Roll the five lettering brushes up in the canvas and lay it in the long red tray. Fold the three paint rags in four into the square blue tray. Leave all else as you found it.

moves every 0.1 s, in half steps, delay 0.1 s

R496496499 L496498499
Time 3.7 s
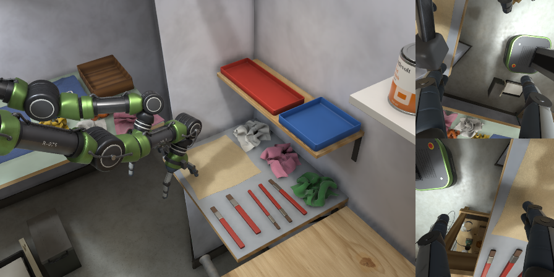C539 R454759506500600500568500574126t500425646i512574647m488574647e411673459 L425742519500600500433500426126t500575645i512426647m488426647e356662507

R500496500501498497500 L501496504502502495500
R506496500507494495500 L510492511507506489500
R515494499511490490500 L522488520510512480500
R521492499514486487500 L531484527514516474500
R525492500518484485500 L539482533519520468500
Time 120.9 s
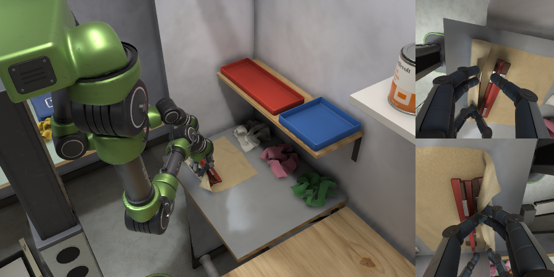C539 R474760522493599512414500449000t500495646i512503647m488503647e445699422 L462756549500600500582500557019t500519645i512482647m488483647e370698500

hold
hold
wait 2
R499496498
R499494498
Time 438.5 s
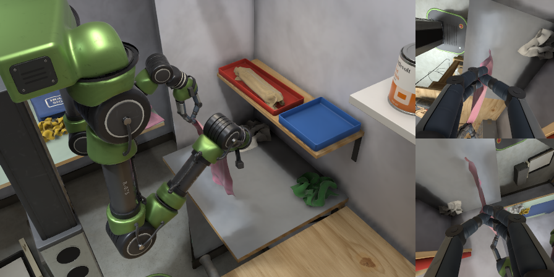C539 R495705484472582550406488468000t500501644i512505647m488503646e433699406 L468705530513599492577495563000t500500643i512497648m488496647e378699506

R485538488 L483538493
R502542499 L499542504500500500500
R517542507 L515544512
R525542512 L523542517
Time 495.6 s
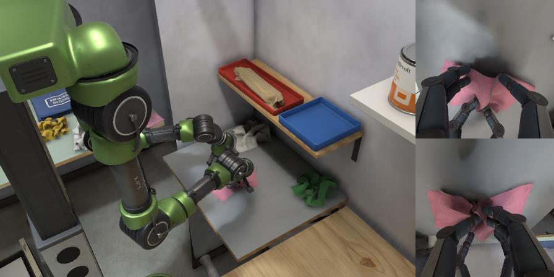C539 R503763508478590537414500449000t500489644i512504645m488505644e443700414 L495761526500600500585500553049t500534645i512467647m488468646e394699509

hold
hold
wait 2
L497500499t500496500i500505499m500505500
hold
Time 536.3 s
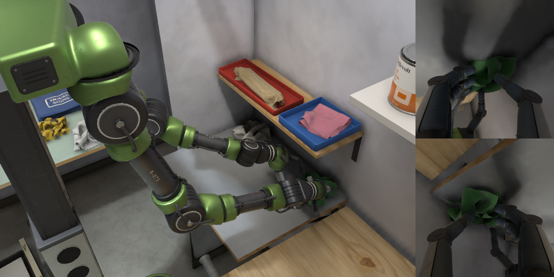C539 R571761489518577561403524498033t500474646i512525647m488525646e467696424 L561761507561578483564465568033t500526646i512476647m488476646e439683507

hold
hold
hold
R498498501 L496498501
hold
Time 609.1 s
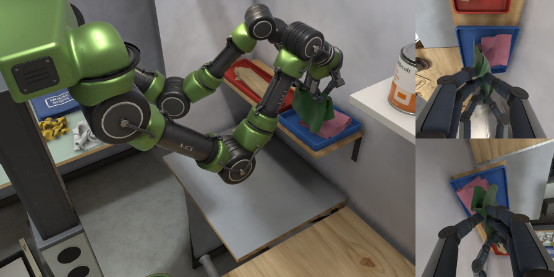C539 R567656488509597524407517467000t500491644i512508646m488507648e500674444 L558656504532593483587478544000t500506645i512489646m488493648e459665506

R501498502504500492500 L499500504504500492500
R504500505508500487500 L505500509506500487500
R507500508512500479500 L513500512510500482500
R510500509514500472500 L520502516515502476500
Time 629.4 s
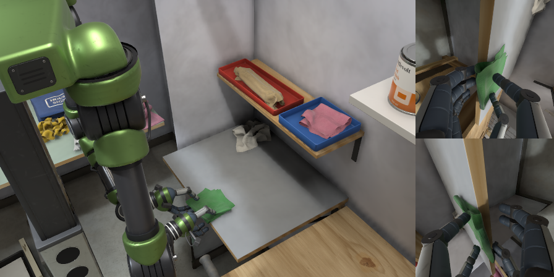C539 R479772473561555557450583474050t500466645i512533647m488533646e453693380 L465768489580554526548417528027t500523646i512479647m488479646e375697525

R498504501
R498504501
R493502498
R490504495
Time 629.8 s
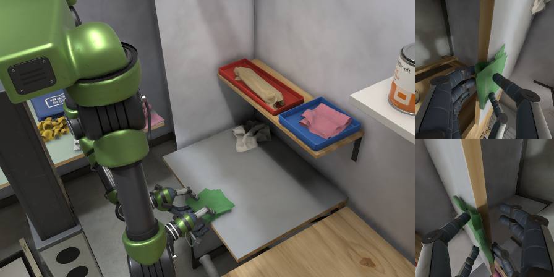C539 R478773473561555557450583474050t500466645i512533647m488533646e453693381 L465768489580554526548417528027t500523646i512479647m488479646e375697525

R487504492
R486504490
R484502491
R484502491
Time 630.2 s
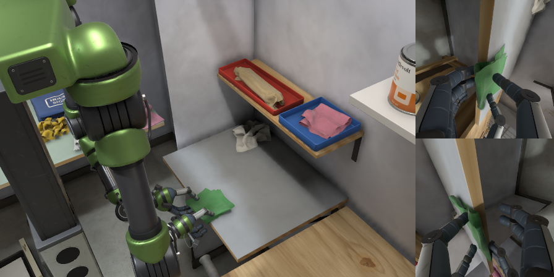C539 R477774472561555558450583474051t500465645i512533647m488533646e456693382 L465768489580554526548417528027t500523646i512479647m488479646e375697525

hold
hold
Rt500501500
hold
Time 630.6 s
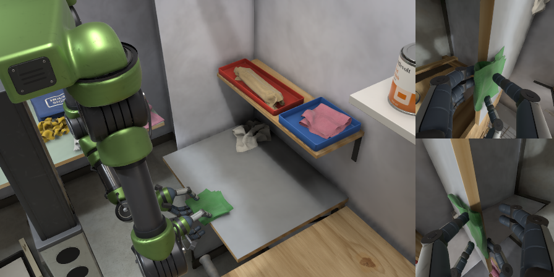C539 R475774471561555557450583474051t500465645i512533647m488533646e458693383 L465768489580554526548417528027t500523646i512479647m488479646e375697525

hold
R500498500t500508500i500492500m500492500 L500498500
R500494500t500512500i500488500m500488500 L500498500498500501500
R502490499t500509500i500493500m500493500 L500496500
R504488501499500503500t500507498i500497499 L499496498
R504486501t500501499i500497500m500497500 L499494498
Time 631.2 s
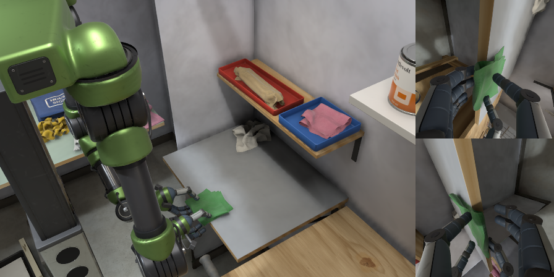C539 R475773471561554557450583474037t500471646i512524647m488524646e458693382 L465768489579555526548417529027t500523646i512479647m488479646e375697525

R504484501t500505498i500496499m500497499 L501492497
R503484501t500510497i500492498m500492498
R503482501t500503501i500499501m500499501 L499492498
R504482501i500502501m500502501
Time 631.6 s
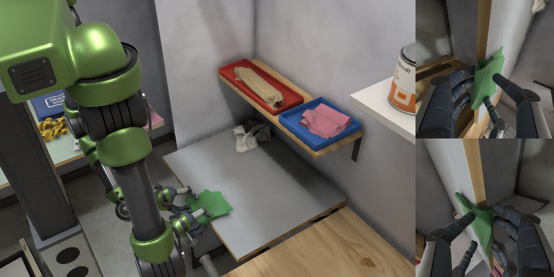C539 R476770471560556557449582474024t500478643i512519645m488519645e458692379 L466767489579555526548417529027t500523646i512479647m488479646e375697525

R503482501t500502500i500497500m500497500 L497492499
R500482500t500501500i500501500m500501500 L500494500
R498482501 L500492500
R497484499t500499501 L500494500
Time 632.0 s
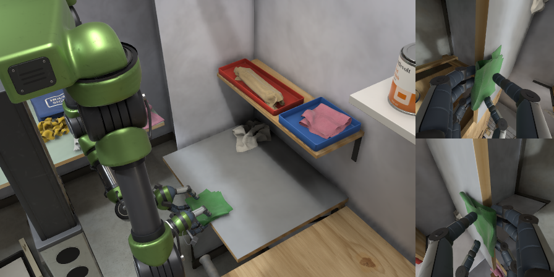C539 R477768471560556557449582474024t500479645i512519646m488520646e458691377 L466766489579555526548417529027t500523646i512479647m488479646e374697526

R497486499 L500494500
R497488499 L499494498
R499490498
R500492500
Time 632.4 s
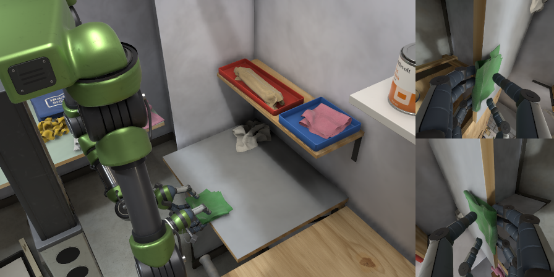C539 R476765471560555557449582474026t500478645i512521646m488521646e459690376 L466765489579555526548417529027t500523646i512479647m488479646e374697526

hold
R498498501
hold
hold
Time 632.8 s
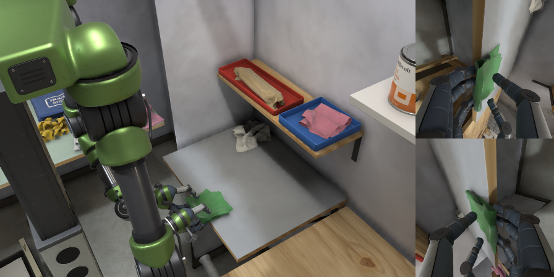C539 R476765471560555557449582474026t500478645i512521646m488521646e459690376 L466765489579555526548417529027t500523646i512479647m488479646e374697526

hold
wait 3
R501500502
hold
hold
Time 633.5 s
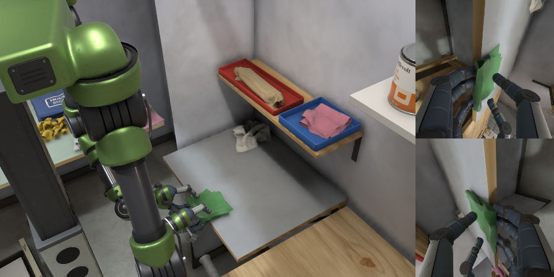C539 R477765471560555557449582474026t500478645i512521646m488521646e458690376 L466765489579555526548417529027t500523646i512479647m488479646e374697526

R498500501
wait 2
R500498500t500505500i500496500m500496500 L499498503t500495500i500506500m500504501
R501496502 L501496502
R503496501t500505500i500496500m500495500 L501496504t500495500i500506500m500505500
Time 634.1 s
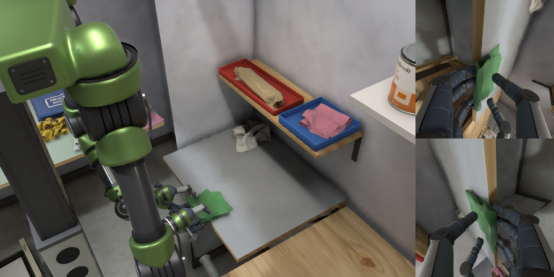C539 R477765471560555557449582474019t500482645i512518646m488518646e458690376 L466764489579555526548417529019t500519646i512483647m488482647e374697526

R503496501t500505500i500496500m500495500 L503496503t500495500i500506500m500506500
Rt500505500i500496500m500495500 Lt500495500i500506500m500506500
R501498502t500505500i500496500m500495500 Lt500495500i500506500m500506500
Rt500505500i500496500m500495500 Lt500495500i500506500m500506500
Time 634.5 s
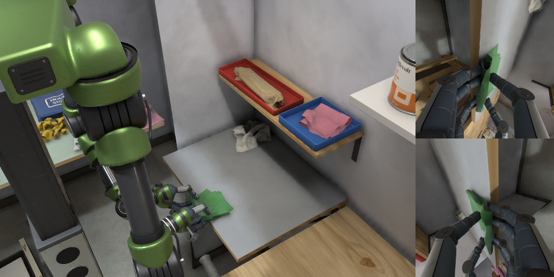C539 R477764471560555557449582474010t500487646i512514646m488513646e458690375 L466764489579555526548417529008t500514646i512489647m488488647e374697526

Rt500505500i500496500m500495500 Lt500495500i500506500m500506500
Rt500505500i500496500m500495500 Lt500495500i500506500m500506500
Rt500505500i500495500m500495500 Lt500494500i500506500m500506500
Rt500505500i500495500m500495500 Lt500493499i500507499m500507499
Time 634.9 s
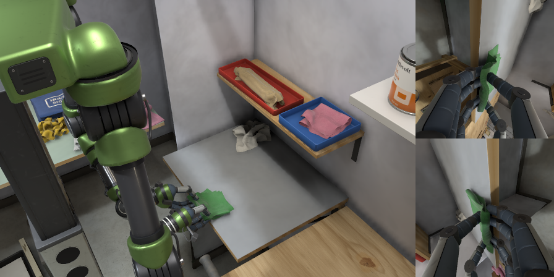C539 R477764472560555557449582474000t500492647i512510647m488508647e457690375 L466764489579555526548417529000t500510647i512494649m488492648e374697526

Rt500506500i500495500m500494500 Lt500496498i500504498m500504498
Rt500502499i500493499m500493499 Lt500489495i500510496m500510496
Ri500492499m500492499 Lt500483491i500515493m500514493
Ri500491498m500496498 Lt500479490i500517492m500517492
Rt500508497i500495498m500495498
Rt500515494i500492495m500490495
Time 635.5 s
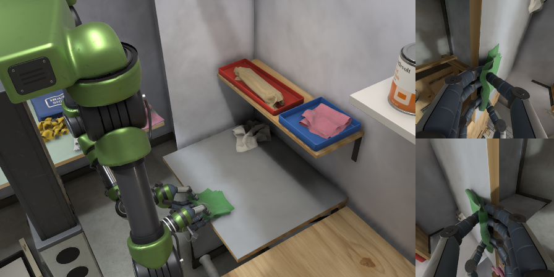C539 R477764472560555557449582474000t500490647i512507648m488506648e457690375 L466764489579555526548417529000t500510647i512494648m488493648e374697526

Rt500520490i500487493m500485493
Rt500521489i500485492m500484492
Ri500485493
hold
R503494501499500503500 L503494501497500503500
R508484504494500508500 L508484506495500510500
R516470509491500516500 L516470509490500518500i500517492
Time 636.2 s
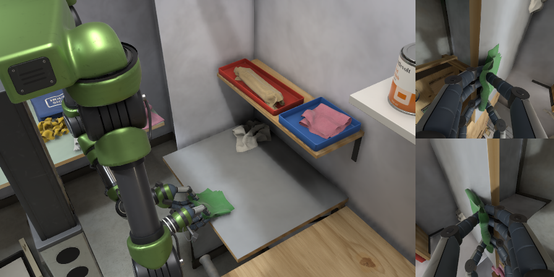C539 R478764472560557557448581473000t500491647i512507647m488506648e456690374 L467763489579557525549418530000t500510647i512494648m488493648e373697527

R524456513487500524500 L522458515487500524500
R529448515484500527500 L527448518482500527500
R531442517483500529500 L530444519483500529500
R533440516483500529500 L534442518481500530500
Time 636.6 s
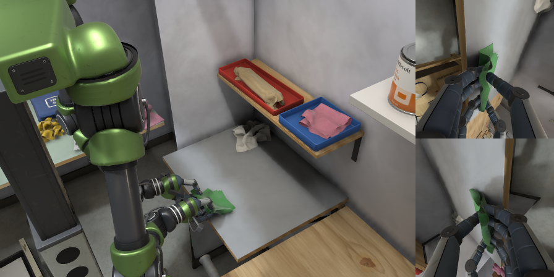C539 R482757474551569551437571467000t500491647i512507647m488506648e444687366 L471757492569569520561429536000t500510647i512495648m488493648e365695529

R537442515483498531500 L536442519481500530500
R539442516483498529500 L540442518481500530500
R542444517485498529500 L543444519482500527500
R545444518486500526500 L545446518484500527500
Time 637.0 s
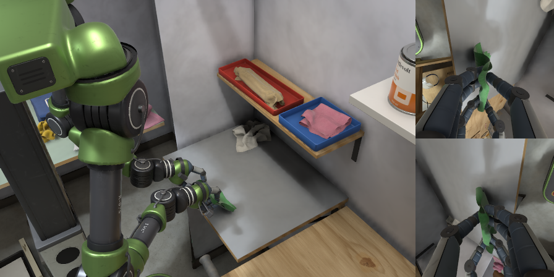C539 R487749476538582543427555460000t500491647i512507647m488507648e427686367 L477748494556582512571445543000t500510647i512495648m488493648e361695524

R546446518486500526500 L545448518484500527500
R546446518486500526500 L546448518484500527500
R545448518484498527500 L546448518484500527500
R544450516484498527500 L546450516485502524500
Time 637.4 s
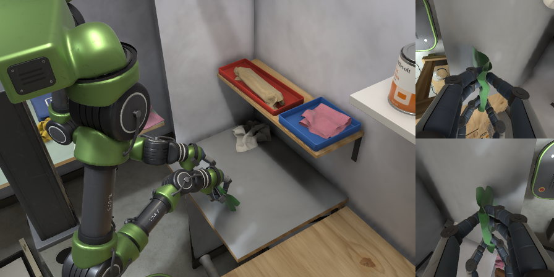C539 R495740479526589536419541457000t500491646i512507647m488507648e421690378 L484740497543590504578460548000t500510647i512495648m488493648e365697516

R543454513485498524500 L547452513487504524500
R544454510488500521500 L548454511488504521500
R545456508490502518500 L551454507491504516500
R548454504491502516500 L551456506490504514500
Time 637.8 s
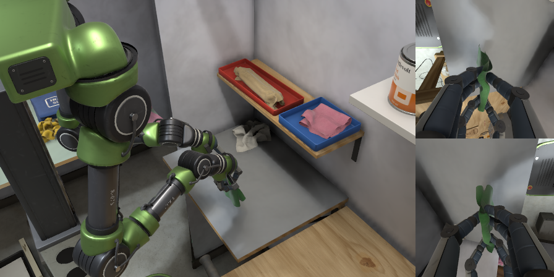C539 R502733481515594530415528455000t500491646i512507647m488507648e423695391 L492733499532595497583473548000t500509647i512495648m488493648e376699511

R550456504491504516500 L553456505492504513500
R547456502492504513500 L551458506492504513500
R546458503492504513500 L548458504494504513500
R539464503493504511500 L542464504493504511500
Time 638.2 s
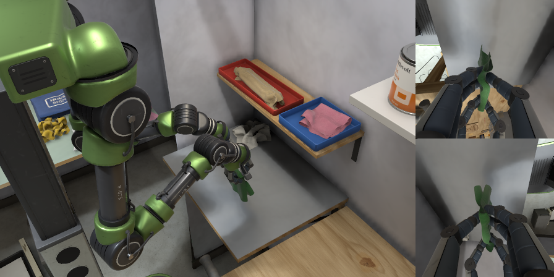C539 R510726481507596525412518456000t500492646i512507647m488507648e430698401 L500726500525596492586482547000t500509647i512495648m488493648e389700508

R532470501494504508500 L533470503494504508500
R522478501496502506500 L522478503496502506500
L511486500
hold
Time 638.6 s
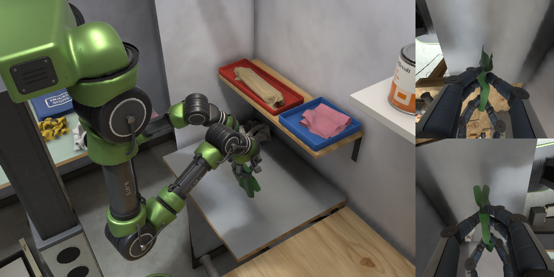C539 R515722482504597523411513456000t500492646i512507647m488507648e436699407 L505722500521597489588486546000t500509647i512495648m488493648e397699507

hold
R497498499
hold
hold
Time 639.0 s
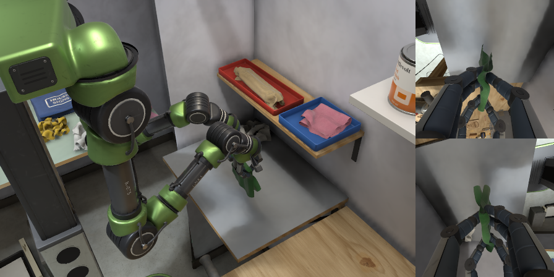C539 R515722482504597522411513456000t500492646i512507647m488507648e436699407 L505722500521597489588487546000t500509647i512495648m488493648e397699507

hold
hold
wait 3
R505490496502502499500 L505490496
R513478493501502497500 L513478493501500497500
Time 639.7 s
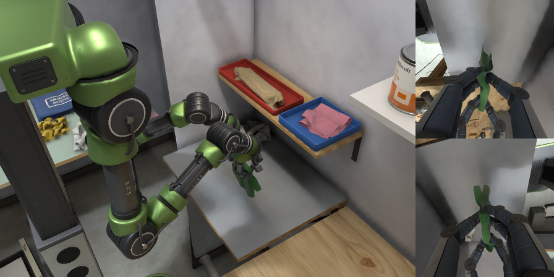C539 R515722482504597522411513456000t500492646i512507647m488507648e436699408 L505722500521597489588486546000t500509647i512495648m488493648e397699507

R523464488503504497500 L524464490502500495500
R529454486502504495500 L529454486502502495500
R534448482502506495500 L533450484502502493500
R534446482502506495500 L535446484502502493500
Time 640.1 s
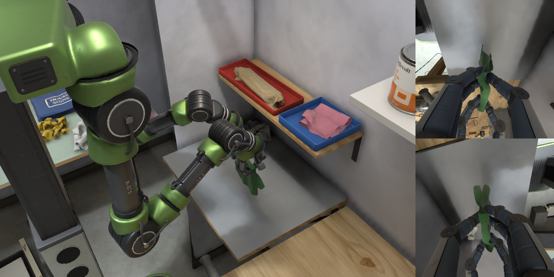C539 R519717480506597524410516458000t500492646i512507647m488507648e438699410 L509717498523597490587484546000t500509647i512495648m488493648e402698506

R534446482502504495500 L535446484502500493500
R534446482502504495500 L535446484504500492500
R536446483504504494500 L534446482
R536446481502506495500 L535446484504502492500
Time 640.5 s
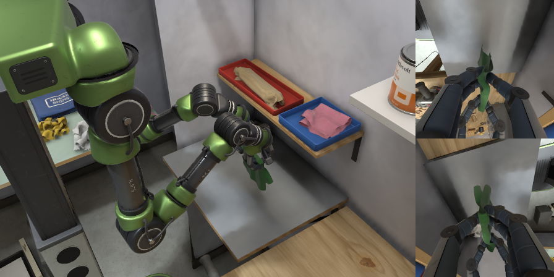C539 R525708477509596525410518461000t500492646i512507647m488507648e442700413 L515708496527596491587480545000t500509647i512495648m488493648e409697505

R535444484502506495500 L536446483
R535444484502506495500 L535446484502502493500
R533444484502504493500 L535444486502500493500
R533444486502504495500 L533444486502500493500
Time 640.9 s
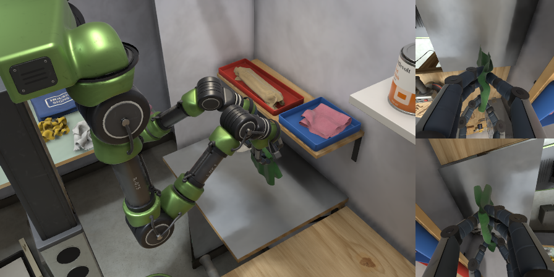C539 R531699474512596526409522464000t500492646i512507647m488507648e448699417 L521700493530595492587477544000t500509647i512495648m488493648e417694503

R530442488502502495500 L530442489502500495500
R531440491502502495500 L529440492
R528440495 L530438496501500497500
R528440496 L528440496501500497500
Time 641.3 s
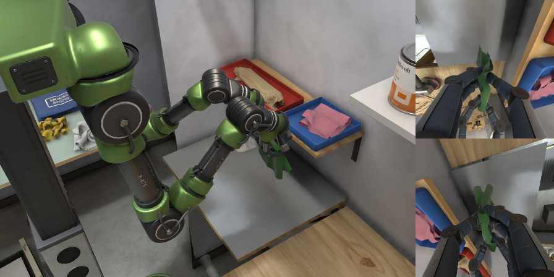C539 R536690473515595528409525466000t500492646i512507647m488507648e456698420 L527690491532594493586474544000t500509647i512495648m488493648e425691501

R528438496501500497500 L529440498501500496500
R529438498501500497500 L527440499
R530440500 L530440502501500497500
R534444505 L534444505
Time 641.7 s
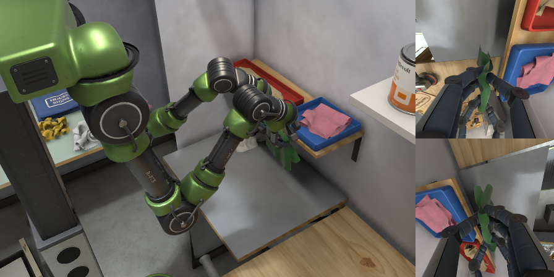C539 R542681472517594528410526466000t500492646i512507647m488507648e465696425 L532681491534594494586472544000t500509647i512495648m488493648e433687499

R540454511 L540452511500500500500
R547462520499500503500 L545462520499500503500
R552474526498500505500 L550472527497500503500
R554480532496500506500 L554480532498500505500
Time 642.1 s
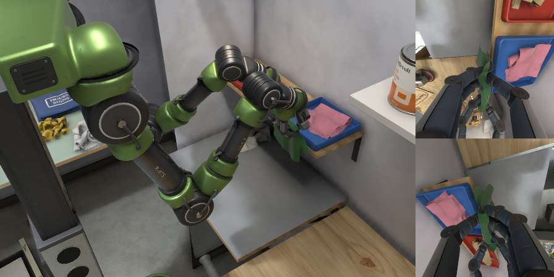C539 R549674474516595528410525466000t500492646i512507647m488507648e476692430 L539674493533594494586473544000t500509647i512495648m488493648e441681499

R554486534496500506500 L555486536496500506500
R555490536496500506500 L555490536496500506500
R554492534498500505500 L553492537496500506500
R552496535498500505500 L552496535498500505500
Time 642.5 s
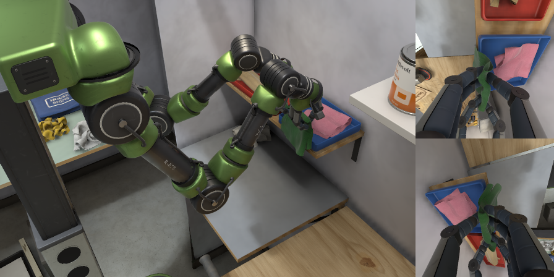C539 R558672479512596526409521465000t500492646i512507647m488507648e485687435 L549672498530595492587477544000t500509647i512495648m488493648e449675502

R552500535498500505500 L552500535498500505500
R552504535498500505500 L552504535498500505500
R552508533 L550508533
R547512530499500503500 L545514533497500503500
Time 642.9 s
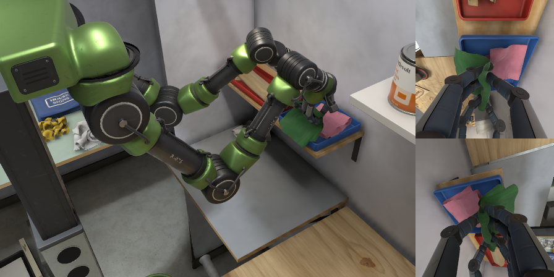C539 R567672485509597524408517465000t500492646i512507647m488507648e492682438 L558672503526596490588481544000t500509647i512495648m488493648e456669505

R536514525499502503500 L536514525
R526512519 L526512520
R515506512 L515508512500500500500
hold
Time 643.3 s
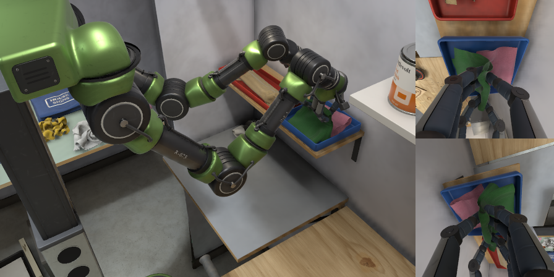C539 R574675489507597523407515465000t500492646i512507647m488507648e494680440 L564675508525596489588482544000t500509647i512495648m488493648e458666507

R499500503 L499498503500500500500
hold
hold
hold
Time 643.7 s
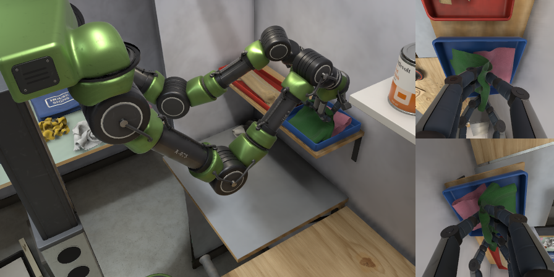C539 R574675489508597524407516465000t500492646i512507647m488507648e494679440 L565675508525596489588483544000t500509647i512495648m488493648e459666507

hold
hold
R496496499
R494496500
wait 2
R496498501
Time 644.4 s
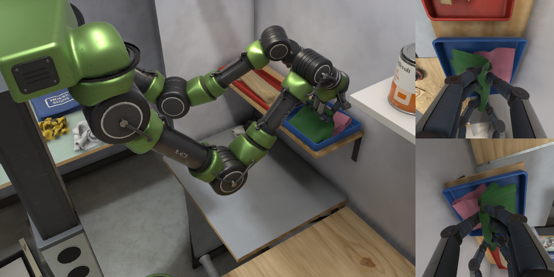C539 R574675489508597524407516465000t500492646i512507647m488507648e494680440 L565675508525596489588483544000t500509647i512495648m488493648e459666507

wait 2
R501500504 L499500504
R506502506498498501500 L505502509
R513506512 L511506513
R518508515499498503500 L516508516499500503500
R520510516 L519510519
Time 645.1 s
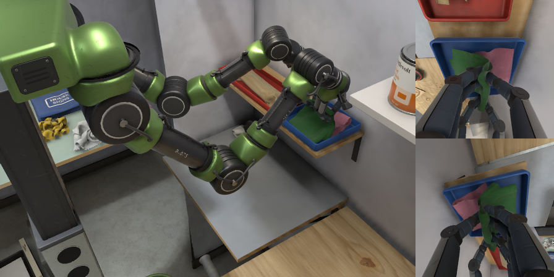C539 R575676490507597523408515465000t500492646i512507647m488507648e495678441 L566676509525596489588483544000t500509647i512495648m488493648e460664508

R522510515499500503500 L521510518
R520512516 L521512518499500503500
R520514516499500503500 L519512517
R520514516499500503500 L519514517499498503500
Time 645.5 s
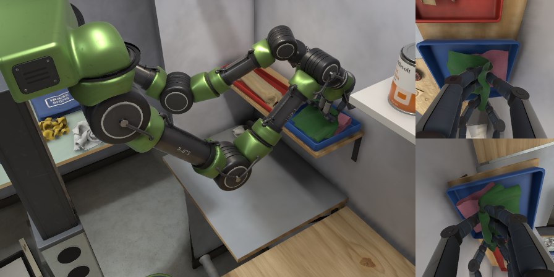C539 R579678493505597522408513464000t500492646i512507647m488507648e498676442 L570678512523597488588485544000t500509647i512495648m488493648e462661509

R520516514 L518514515499498503500
R518516515499500503500 L518516515497500503500
R515516514499500503500 L515516514
R512512511 L511512513499500503500
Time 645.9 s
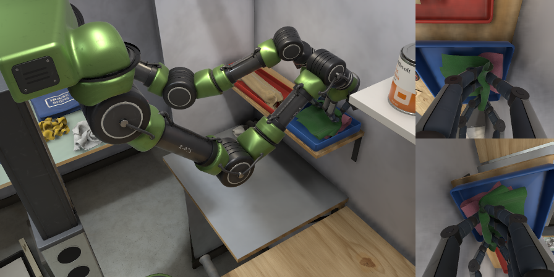C539 R583681496503598522407511464000t500492646i512507647m488507648e500674443 L574681514521597487588487545000t500509647i512495648m488493648e465658511

R510508509498500501500 L508510510
hold
hold
R498500501
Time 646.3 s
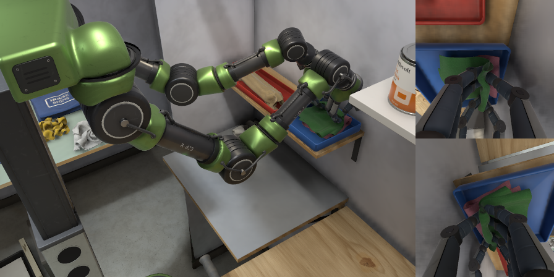C539 R585683497503598521407510464000t500492646i512507647m488507648e500673444 L575683515520597487588488545000t500509647i512495648m488493648e465656511

hold
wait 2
R494500500t500517491i500488494m500486493 L496500499t500483491i500514493m500514493
R493500498t500505496i500498497m500497496 L494502500t500495495i500502496m500503496
Rt500491499i500510499m500510498 Lt500508498i500489498m500490498
